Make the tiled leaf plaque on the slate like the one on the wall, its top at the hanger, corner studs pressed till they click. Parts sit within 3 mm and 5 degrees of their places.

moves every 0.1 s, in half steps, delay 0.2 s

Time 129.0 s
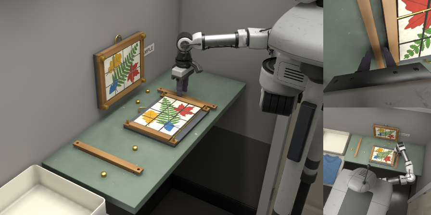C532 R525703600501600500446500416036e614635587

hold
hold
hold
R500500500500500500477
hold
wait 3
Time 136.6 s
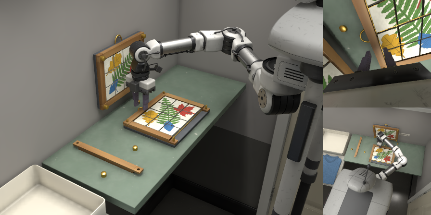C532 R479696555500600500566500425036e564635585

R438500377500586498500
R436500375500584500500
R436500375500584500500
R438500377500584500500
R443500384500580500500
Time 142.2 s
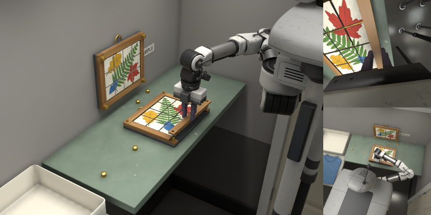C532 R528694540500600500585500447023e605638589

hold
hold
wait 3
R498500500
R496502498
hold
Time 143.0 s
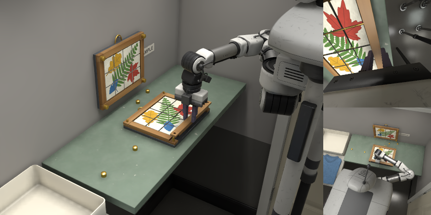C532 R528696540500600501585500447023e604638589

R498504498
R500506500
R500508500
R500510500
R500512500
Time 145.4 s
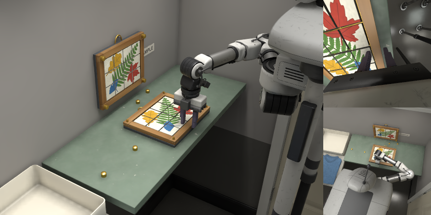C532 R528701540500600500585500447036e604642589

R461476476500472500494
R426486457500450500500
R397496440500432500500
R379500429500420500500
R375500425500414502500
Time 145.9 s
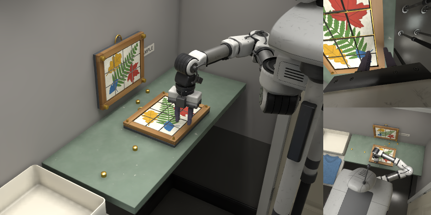C532 R517696534500600500595500470030e584639589

R375498427500414502500
R381500429500418502500
R401510442500434502500
R428520459500452502500
R461522480498474502500
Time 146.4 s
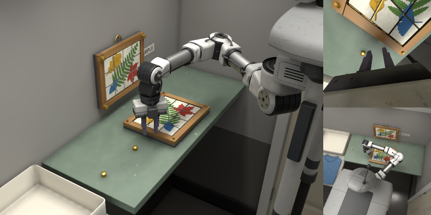C532 R484697514501600501589499545030e548640578

R484518493498488502500
R498512500
R500508500
hold
R500504500
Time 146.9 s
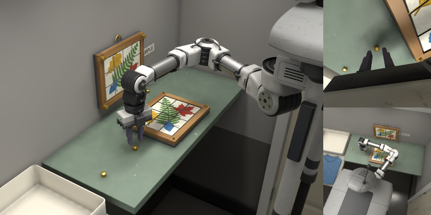C532 R479701511500600500583500556030e543642575

hold
hold
hold
R500508500
R498520498
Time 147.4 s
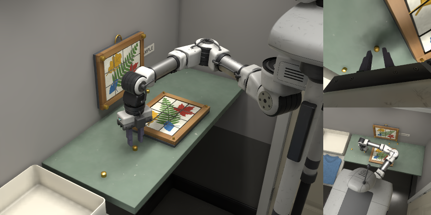C532 R479701511500600500583500556030e543642575

R498528498
R500526500
R500520500
R500512500
R500506500
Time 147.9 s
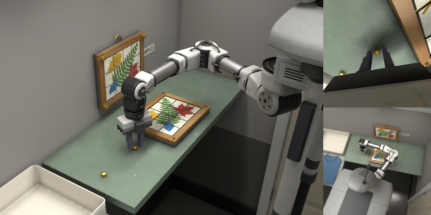C532 R479707511500600500583500556030e543645575

hold
hold
R500500500500502500479
hold
hold
hold
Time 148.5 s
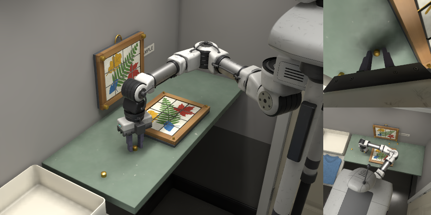C532 R479708511500600500584500555030e543645575

hold
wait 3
R500486500e496500500
R504470500500498500500
R520442503500490500500
R542424508502476500500
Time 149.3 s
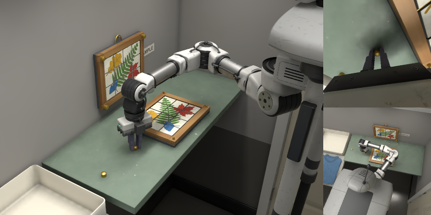C532 R479705511500600500583500555017e543645575

R581434514502452500500
R615462519500432500500
R629486522500424498500
R621496521500428498500
R589500514500448498500
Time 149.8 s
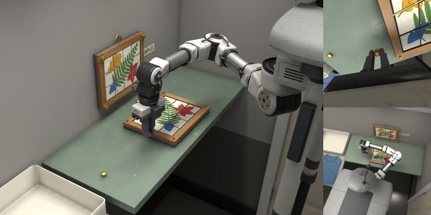C532 R501692515499600500552500585017e560639584

R550502508500470498500
R520504503500486498500
R506506500
hold
R500502500
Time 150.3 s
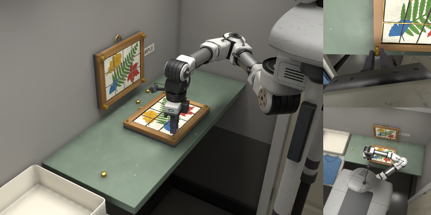C532 R513692517500600500528500596017e570641587

hold
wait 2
R498508500
R496514500
R496520500
R498520500
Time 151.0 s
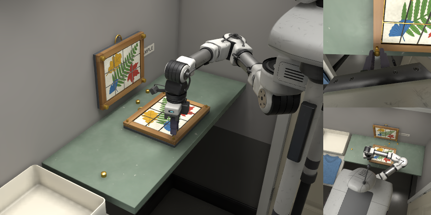C532 R513694517500600500528500596017e570642587

R500520500
R500518500
R500516500
R500516500
R500514500
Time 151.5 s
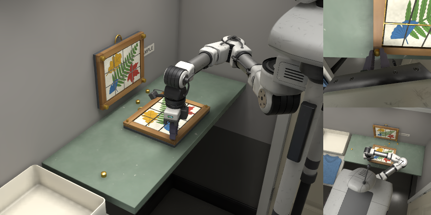C532 R513699517500600500528500596017e570644587

R500514500
R500516500
hold
hold
hold
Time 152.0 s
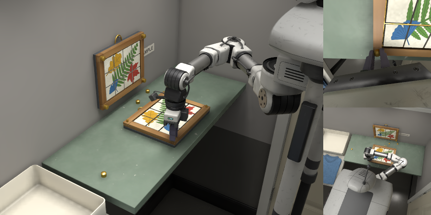C532 R513700517499600500528500596017e570645587

R500506500
R500500500500500500513
hold
hold
hold
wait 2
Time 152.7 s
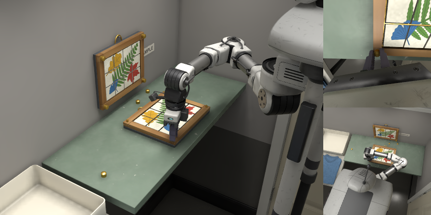C532 R513700517499600500528500596029e570645587

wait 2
R500490500
R500482500
R500476500e500494500
R500478500e498496500
R500486500
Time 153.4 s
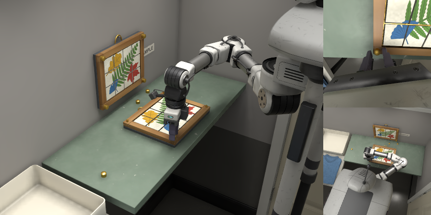C532 R513697517499600500528500596030e570644587

hold
hold
hold
R500500500500500500477
hold
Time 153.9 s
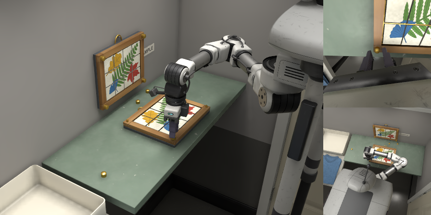C532 R513695517499600500528500596030e570643587

hold
hold
hold
hold
R500502500
R500508500
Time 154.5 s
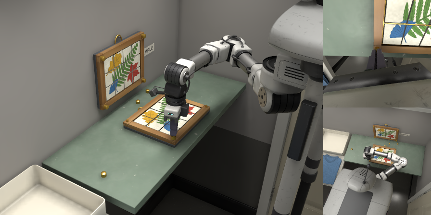C532 R513695517499600500528500596003e570643587

R500512500
R500514500
R500514500
R500518500
R500524500
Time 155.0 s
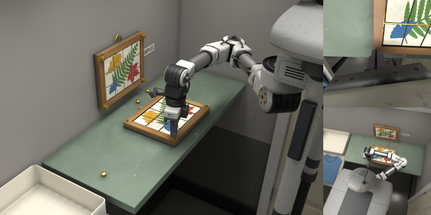C532 R513697517499600500528500596003e570644587

R500530500
R500530500
hold
hold
R498510498
R492492492
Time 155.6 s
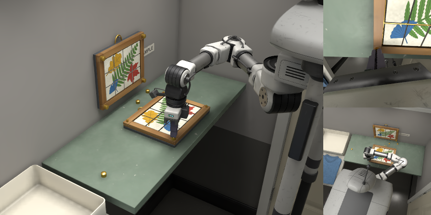C532 R513697517499600501528500596003e570644587

R469484477
R444482460500500500527
R419490444
R401498430
R391500425
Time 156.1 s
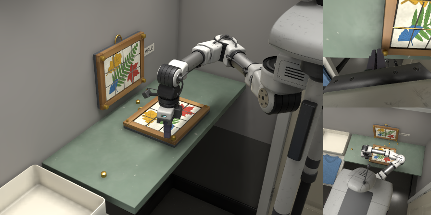C532 R503694510500600501528499596003e556641582

R388498423
R388498423e394502419
R388500421
R390502423498500502500
R397504428
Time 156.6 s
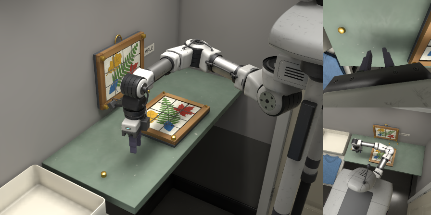C532 R472695488500600501528499596030e528641563

R417516444
R440526459
R467528479
R486522493
R498514500
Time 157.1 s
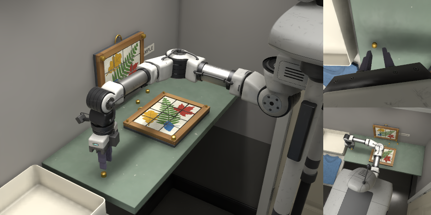C532 R456699477500600501528500596030e515642546

R500510500
hold
hold
hold
hold
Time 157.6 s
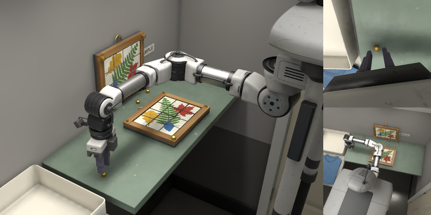C532 R456701477499600500528500596030e515643546

hold
R498510498
R496520498
R498528498
R498526500
R500520500
R500514500
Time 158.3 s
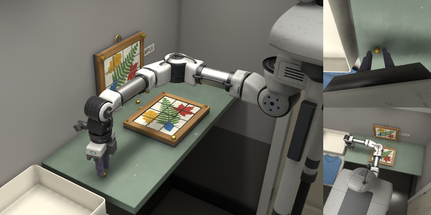C532 R456706477499600500528500596030e515645546

hold
hold
hold
R500500500500500500478
hold
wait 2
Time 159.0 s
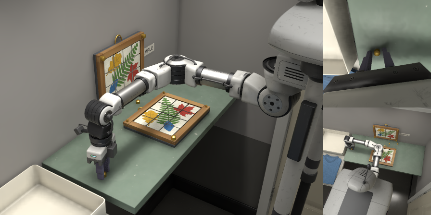C532 R456707477499600500528500596030e515646546

hold
hold
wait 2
R500490500
R500476502
R503448512
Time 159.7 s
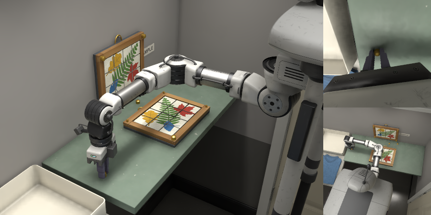C532 R456706477499600500528500596017e515646546

R507430528
R515432559
R520454591
R525476617
R528492629e570506579
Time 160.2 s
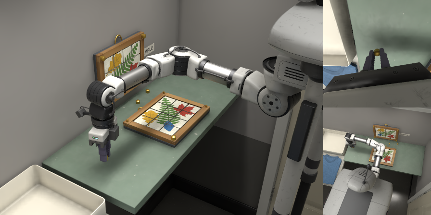C532 R459692491499600500528500596017e520639554

R528498633
R528502633
R528502633
R528500629
R525500619
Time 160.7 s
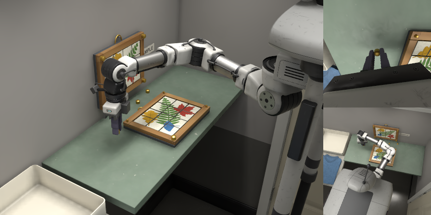C532 R466692524500600500528500596017e540640573

R523500603
R515500569
R508500538
R503502514
R500504504
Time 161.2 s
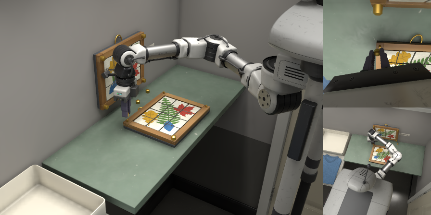C532 R470692543500600500528500596017e552640580

hold
R500502498
hold
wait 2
R502508502
R502514504
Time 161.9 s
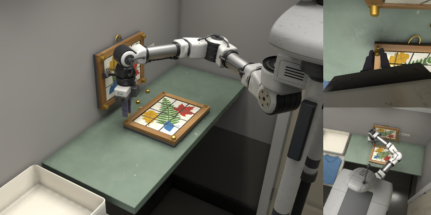C532 R470693544500600500528500596017e552641581

R502520504
R500522502
R500520500
R500518500
R500516500
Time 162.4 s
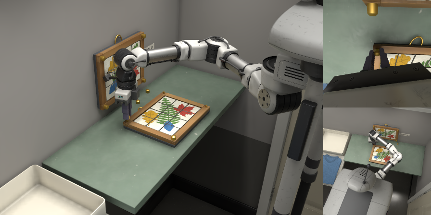C532 R470697544500600500528500596017e553643581

R500516500
R500514500
R500514500
R500516500
hold
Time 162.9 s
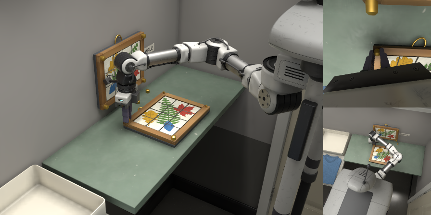C532 R470700544499600500528500596017e553644581

hold
R500508500
R500502500500500500513
R500500500
hold
hold
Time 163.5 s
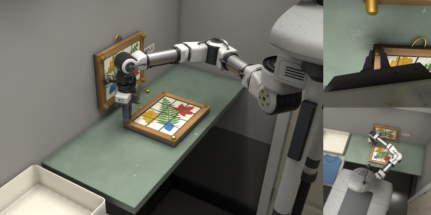C532 R470700544499600500528500596017e553644581

hold
hold
hold
hold
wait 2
R500492500
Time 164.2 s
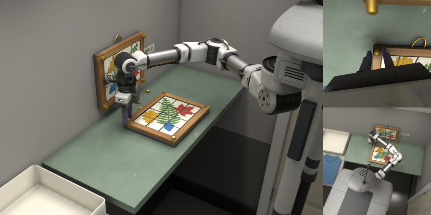C532 R470700544499600500528500596030e553644581

R500484500
R500480500
R500482500
R500488500
hold
hold
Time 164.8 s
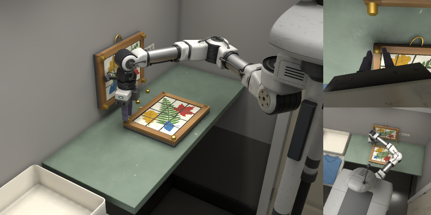C532 R470696544499600500528500596030e553642581

R500502500500500500477
hold
hold
hold
hold
hold
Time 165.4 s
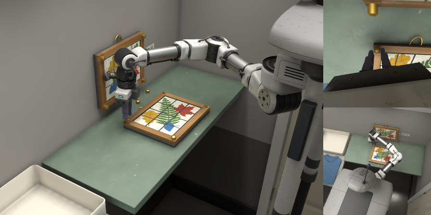C532 R470696544499600500528500596006e553642581

hold
R500504500
R500508500
R500512500
R500512500
R500514500
R500518500
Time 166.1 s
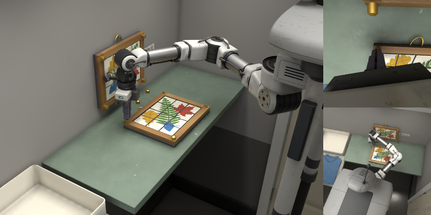C532 R470697544499600500528500596003e553643581

R500524500
R500528500
hold
hold
R502506504
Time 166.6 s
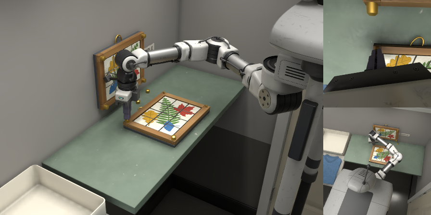C532 R470697544499600501528500596003e553643581

R503488516500504500500
R508480546502510508500
R513478577507518518526e563498525
R521488609509524526500e590510532
R522498629513528529500
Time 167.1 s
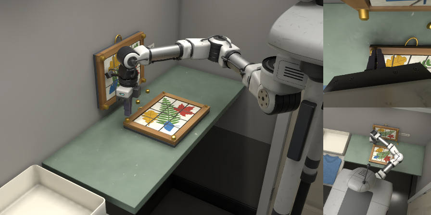C532 R472694555491600504536500593003e560642584

R522502639515530529500
R522506633515528527500
R519516609513524521500
R514530579511518516500
R506532544508510510500
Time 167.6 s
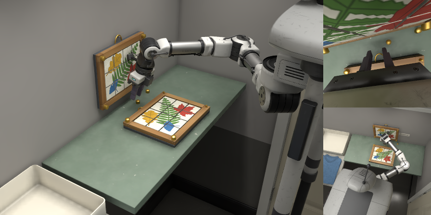C532 R477696586472594519557500582029e582645589

R503526518
R500516502
R500510500
R500506500
hold
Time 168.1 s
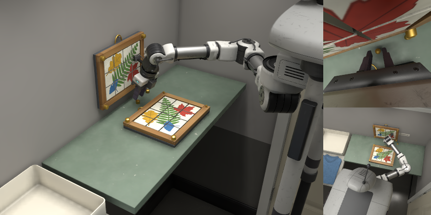C532 R478701590470593523559500581029e586648590

hold
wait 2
R500508502
R500518502
R500524502
R500524500e504518500
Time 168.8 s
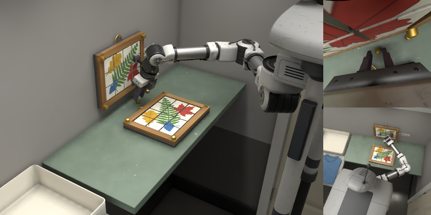C532 R478703591470593523559500581029e586649590

R500518500e498518498
R500512500e502510500
R500504500
hold
hold
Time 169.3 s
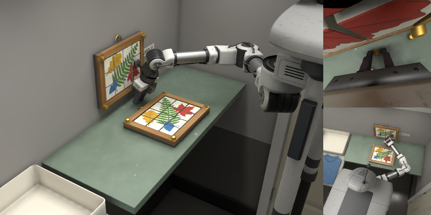C532 R478707591470593523559500581029e586652590

R500500500500502500479
hold
hold
hold
hold
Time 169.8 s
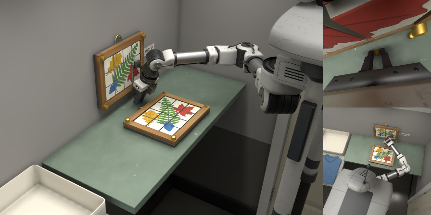C532 R478707591470593523560500580017e586652590

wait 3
R500488500
R502474500
R514446503
R530428509
R561430521
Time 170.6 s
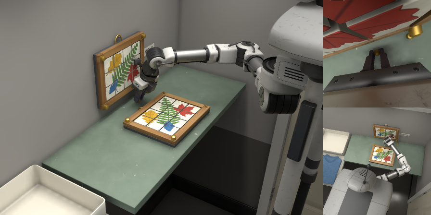C532 R480700591470592523560500580017e587649590

R589450528e592486498
R604474533
R597490532
R569500523
R539502514
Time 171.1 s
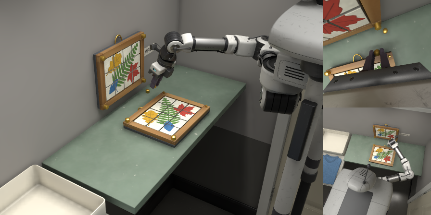C532 R500691598469592523560500580017e608645589

R514504505
R504506502
hold
hold
hold
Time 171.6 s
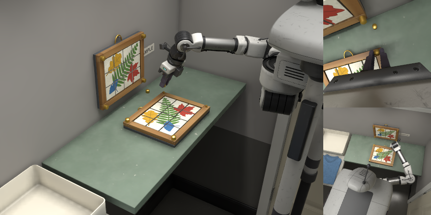C532 R505692599470593523560500580017e613645588

R500500500
R500500500500498500500
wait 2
R502506500
R504514498
R504522498
R502526500
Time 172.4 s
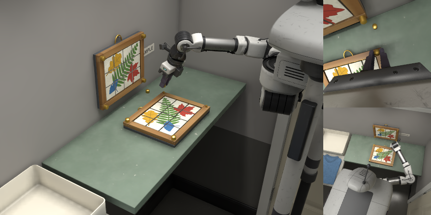C532 R505692599470593522559500581017e613646588

R500526500
R500520500
R500516500
R502516500
R500514500
